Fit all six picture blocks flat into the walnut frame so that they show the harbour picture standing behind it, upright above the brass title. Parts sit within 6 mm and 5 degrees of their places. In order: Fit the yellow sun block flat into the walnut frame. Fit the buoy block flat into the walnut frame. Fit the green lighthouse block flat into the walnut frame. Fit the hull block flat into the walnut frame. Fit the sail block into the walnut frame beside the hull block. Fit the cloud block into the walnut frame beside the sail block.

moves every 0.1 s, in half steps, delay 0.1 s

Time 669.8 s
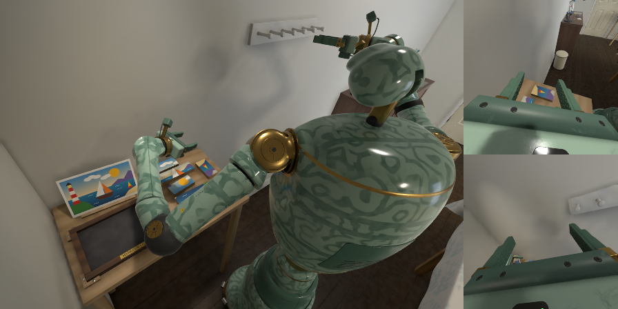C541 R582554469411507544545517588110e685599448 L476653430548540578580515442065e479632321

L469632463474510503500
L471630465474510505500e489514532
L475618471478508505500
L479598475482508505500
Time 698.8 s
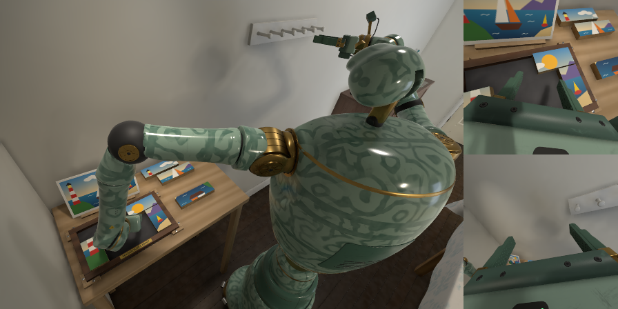C541 R582554469411507544545517588110e685599448 L434694370489571569599500516070e460586348

L599494593520560497500
L603498586516562497500
L605502580512564498500
L607504574506564498500
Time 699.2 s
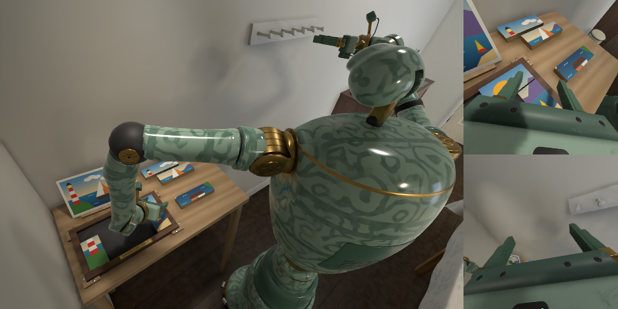C541 R582554469411507544545517588110e685599448 L455693389521562576597500474070e459588349

L607508568502566498500
L598510561500564500500
L586510551498556500500
L565508536498542502500
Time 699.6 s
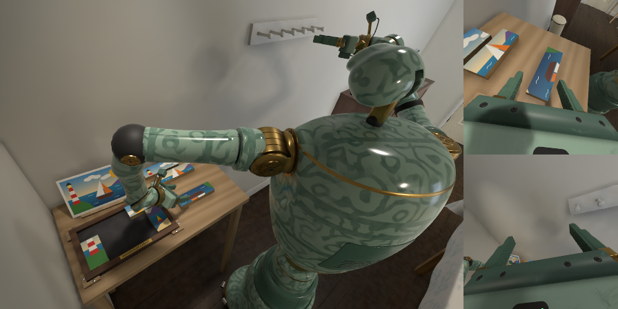C541 R582554469411507544545517588110e685599448 L475695403552560560575500434070e458591352

L537506521498526502500
L516502509500512502500
hold
L502498500
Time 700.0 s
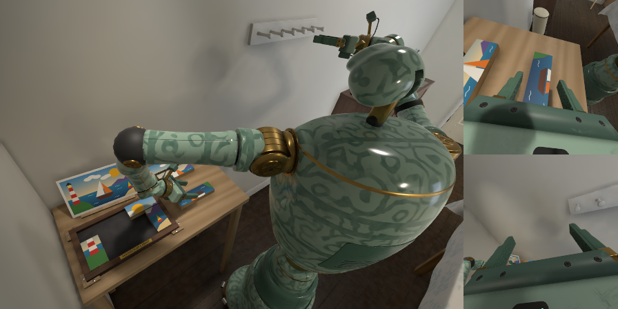C541 R582554469411507544545517588110e685599448 L482696407561562550564500423070e458595354

hold
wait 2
L504506502
L508514504498502500500
L512522508
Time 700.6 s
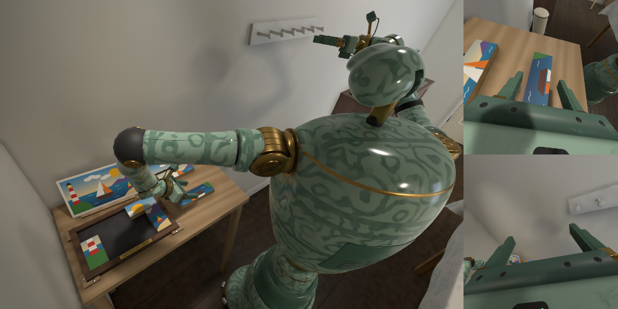C541 R582554469411507544545517588110e685599448 L483697407561562550564500423070e458595354

L514526511
L514526511
L512522510
L510516506
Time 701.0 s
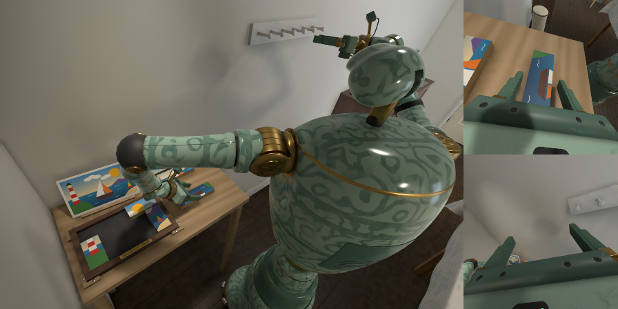C541 R582555469411507544545517588110e685599448 L486702409561562549563500422070e458600355

L506512504
L504508502
L502504502500500502460
L500500500500500502460
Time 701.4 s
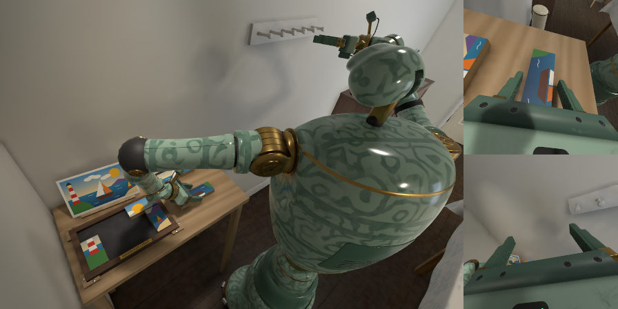C541 R582554469411507544545517588110e685599448 L487705410561562549563500422070e458604355

L500498500500500500460
L500498498500500500490
L500498500500500500490
L500490500500500500490
L500480500500498500500
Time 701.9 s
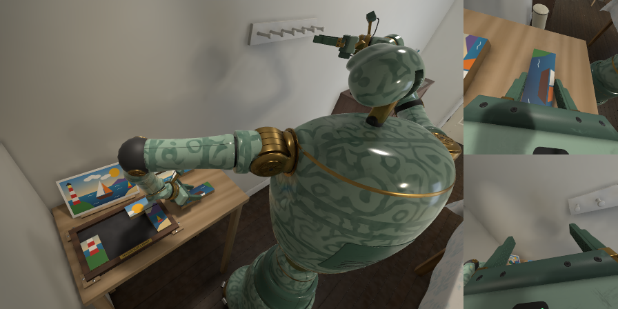C541 R582554469411507544545517588110e685599448 L487705410561563549563500422054e458603355

L494460496500492500500
L488446492500480498500
L476450487500462498500
L463464481500446498500e505450478
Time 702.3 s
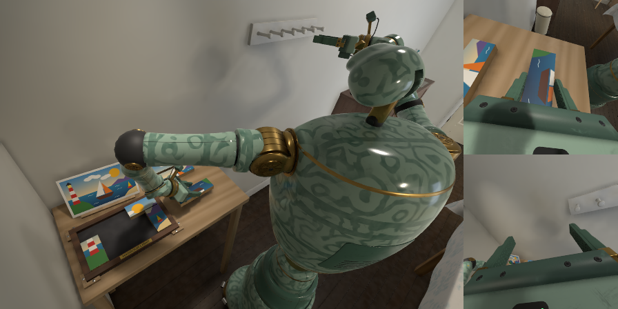C541 R582554469411507544545517588110e685599448 L485697410557563553568500427054e458596354

L453476478500434498500e507464470
L447484474500428500500
L445490470500424500500
L445492466500424500500
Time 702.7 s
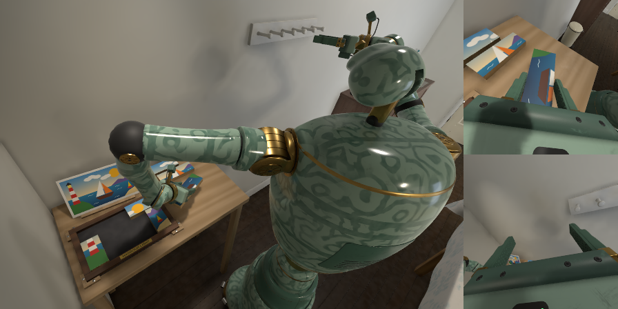C541 R582554469411507544545517588110e685599448 L477691406529562573593499463054e459587348

L445494464500424500500
L445494462500424500500
L447494460500424500500
L446496456500424500500
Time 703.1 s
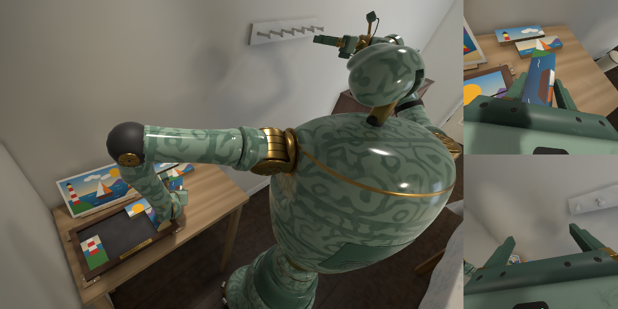C541 R582555469411507544545517588110e685599448 L465690398488562578599499516054e460585345

L448498452500424500500
L452498450500424500500
L456498448498424500500
L458500445500424500500
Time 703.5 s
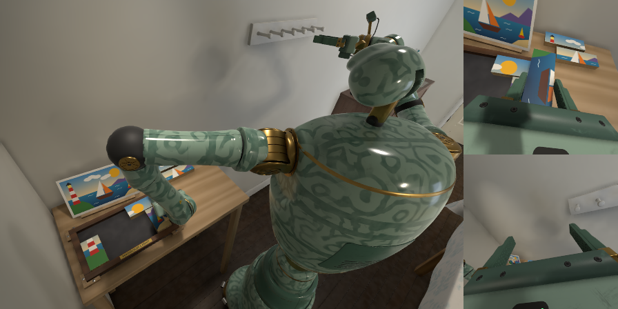C541 R582554469411507544545517588110e685599448 L455689388449562560576500565054e460587344

L460502443500424500500
L462502443500424502500
L464502441500424502500
L466504441500424500500
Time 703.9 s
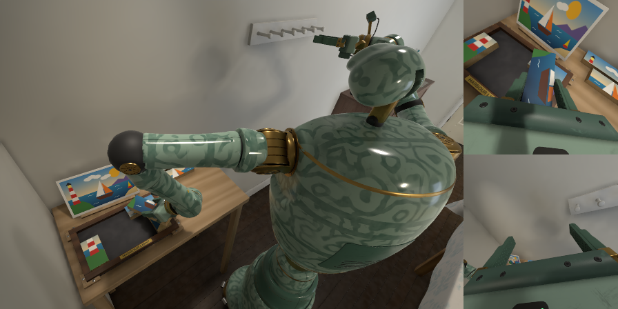C541 R582554469411507544545517588110e685599448 L446690376426562525532500595054e460591345

L470504441500424500500
L472506441500424502500
L474508441500426502500e498514502
L476508445502430502500
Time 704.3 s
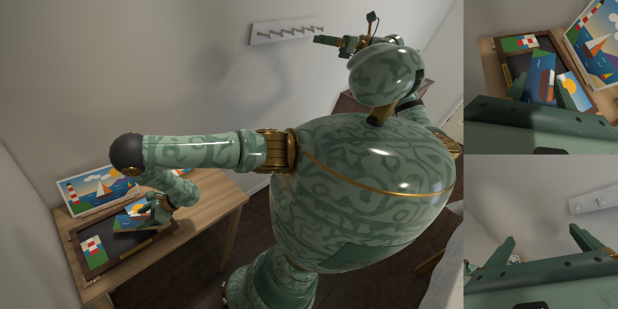C541 R582554469411507544545517588110e685599448 L440691363424562482478501598054e459593346

L482512457502442502500
L489514468500458500500
L493512484500476500500
L498508494
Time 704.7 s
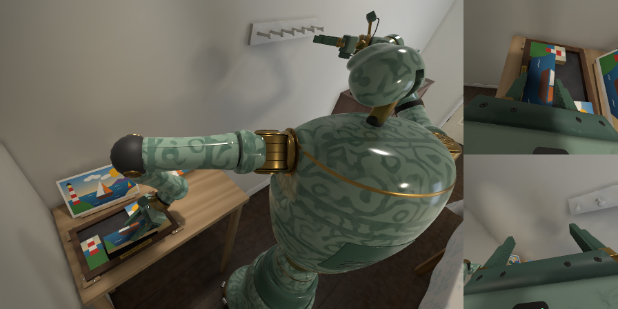C541 R582554469411507544545517588110e685599448 L436694353437562453441501581054e459596347

hold
hold
hold
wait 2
L496502500500498502500
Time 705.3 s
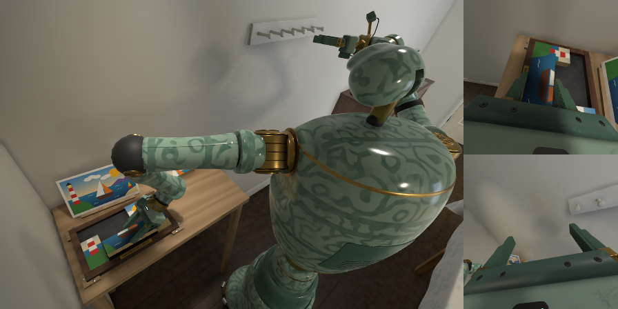C541 R582554469411507544545517588110e685599448 L436695353439562451438501578054e459596348

L494506502500496504500
L496508502
L498508500
L502510500
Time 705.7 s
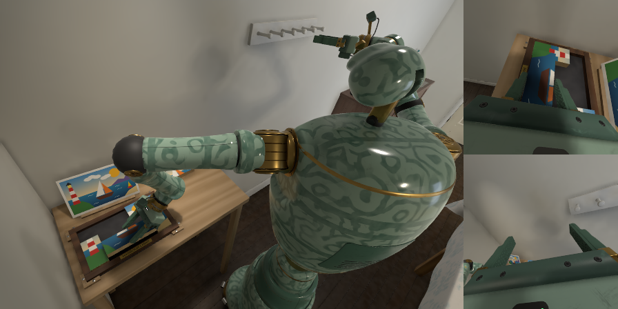C541 R582555469411507544545517588110e685599448 L435696353439561450436500577054e459598350

L502514500
L500516500
L500518498
L504516498
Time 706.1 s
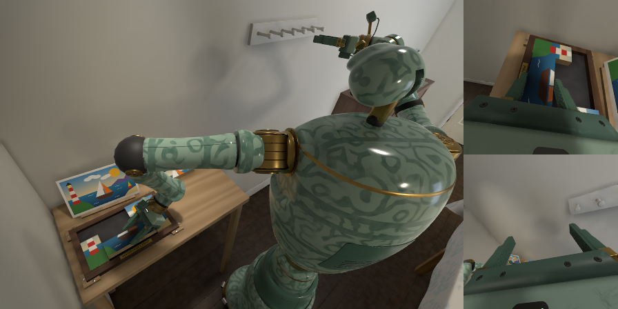C541 R582554469411507544545517588110e685599448 L435699353439561450436499577054e458600352

L504514496
L504512496
L502508498
hold
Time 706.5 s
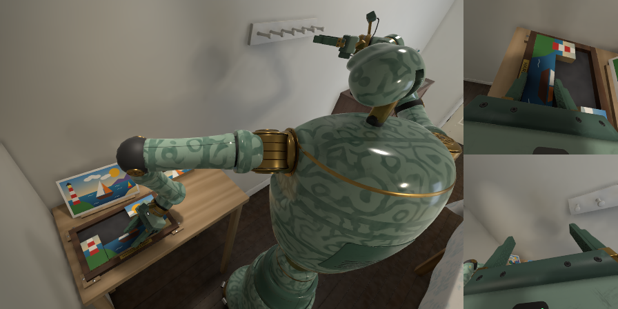C541 R582554469411507544545517588110e685599448 L435702352439561450436499577054e458602354

hold
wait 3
L502500498500500500516
hold
hold
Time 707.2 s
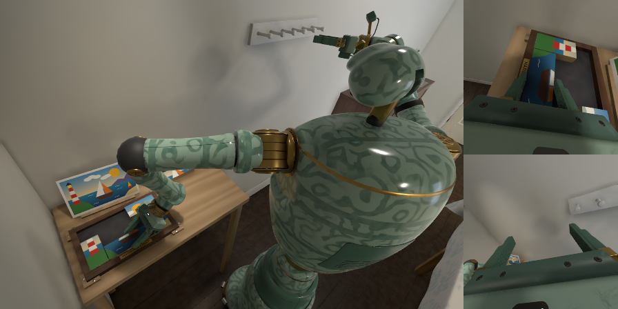C541 R582554469411507544545517588110e685599448 L436703352439561450436500577069e458602354

hold
L500496502
L500488504
L505478516498500502490
L513468538496500504500
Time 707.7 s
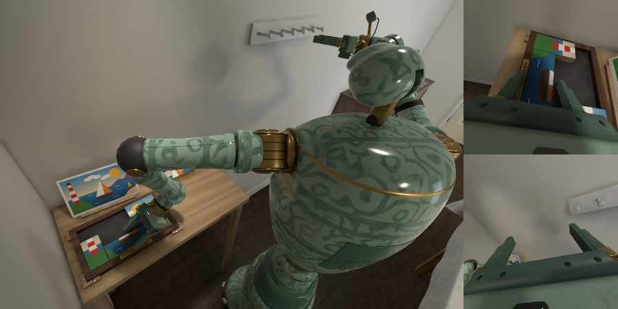C541 R582555469411507544545517588110e685599448 L436701353439561450436500577070e458602354

L522466569494500506500
L532474599494500506500
L536484619492500508500
L539488629492500508500
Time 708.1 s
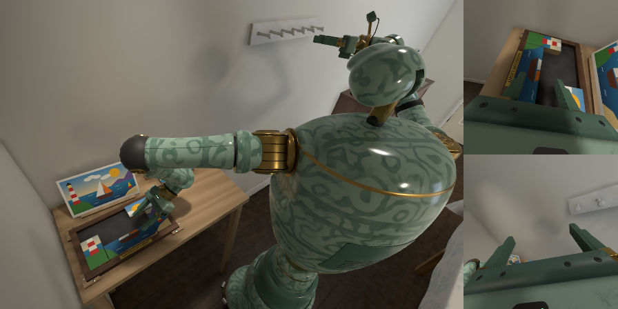C541 R582554469411507544545517588110e685599448 L441695369436556447436500577060e458604358

L541492633494500506500
L541496631496500504500e524542603
L539502631
L537504633502500500500
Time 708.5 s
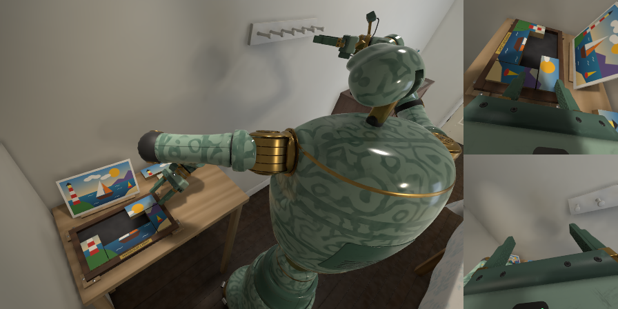C541 R582555469411507544545517588110e685599448 L449694396434552445436500577060e461614377

L537510633504500496500
L537514633506500494500
L532516625508500492500
L528516611510500492500
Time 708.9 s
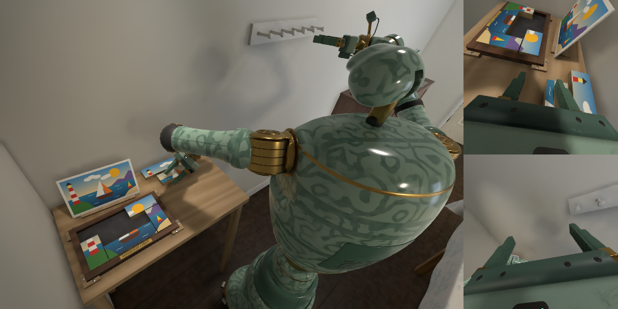C541 R582554469411507544545517588110e685599448 L457697424436555446435500576060e471621398

L521512583508502492500
L514508550506502496500
L505504522504502498500
L500502506
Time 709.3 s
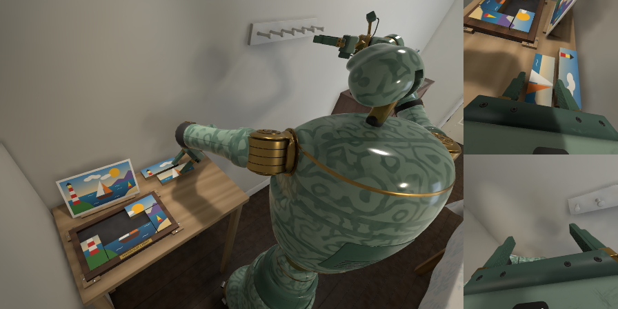C541 R582555469411507544545517588110e685599448 L461699439439560448435500576060e481625408

hold
hold
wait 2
L498502498
L496506498500500502500
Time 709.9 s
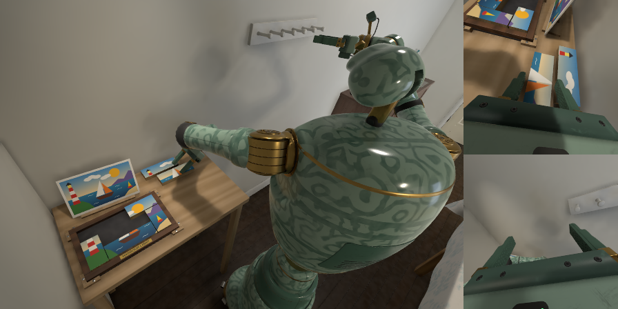C541 R582555469411507544545517588110e685599448 L461699439439560449436500577060e481626409

L494512496
L494514494
L494512494
L496512496
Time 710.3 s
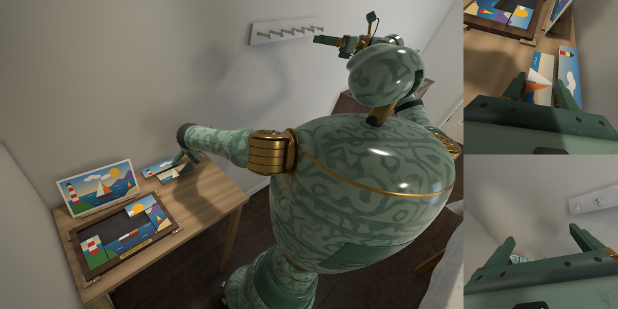C541 R582555469411507544545517588110e685599448 L460701439438560449436499577060e482627409

L498510496
L498506498
L498502498
L500500498502500500460
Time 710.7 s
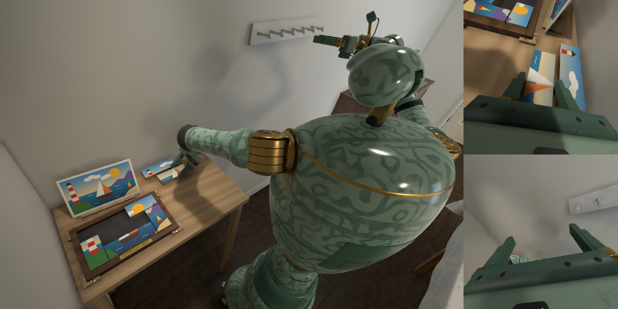C541 R582555469411507544545517588110e685599448 L459703438438560449436499577060e482628408

L500500498502500500460
L500500500500500500460
L500500500500500500490
L500498500500500502490
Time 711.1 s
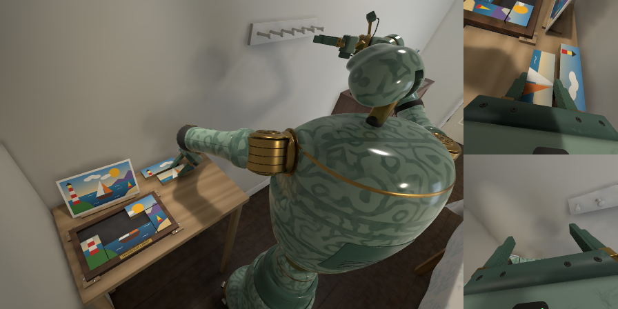C541 R582554469411507544545517588110e685599448 L459703438438560449436499577054e482628408

L500492498500500500490
L500482496500500500500
L498462486
L493446472
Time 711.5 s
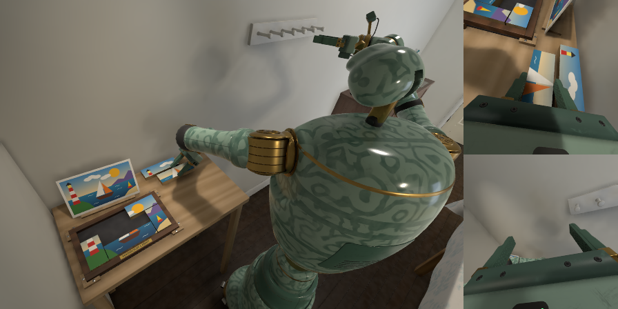C541 R582555469411507544545517588110e685599448 L459702438438560449436499577054e481627408

L486446444498500502500
L477458417
L470472395496498502500
L466482385
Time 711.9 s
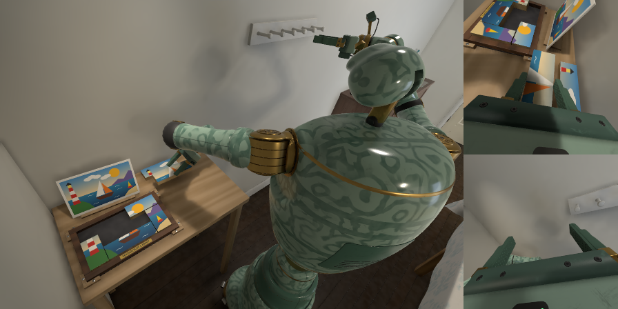C541 R582555469411507544545517588110e685599448 L456692428437559450436498577054e471619398

L462488379
L458492381498500500500
L454496384
L452498388
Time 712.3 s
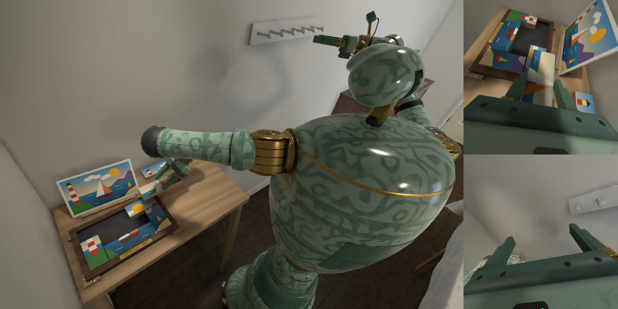C541 R582554469411507544545517588110e685599448 L448690404437559449436499577054e461612379

L448502390
L444504394500500498500
L440508398502500498500
L443512406502500498500
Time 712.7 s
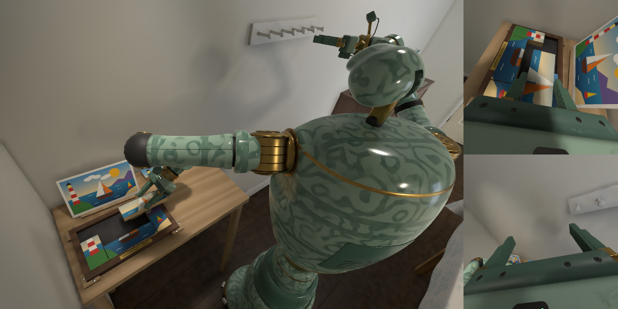C541 R582554469411507544545517588110e685599448 L437690381438559448436500577054e458605361

L453514426502500498500
L466516449502500498500
L483512473
L494508488
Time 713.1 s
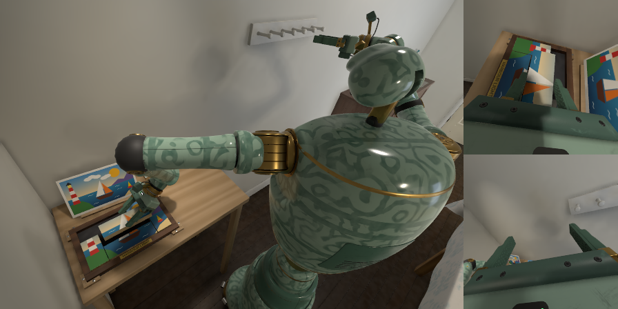C541 R582554469411507544545517588110e685599448 L427693365439560449436500577054e458600353

hold
hold
hold
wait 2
L502502500
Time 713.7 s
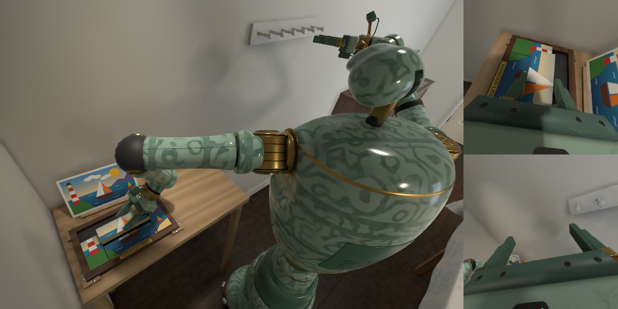C541 R582554469411507544545517588110e685599448 L426695363439560449436500577054e458600353

L504504500500500502500
L502506500
L502506500
L500510500
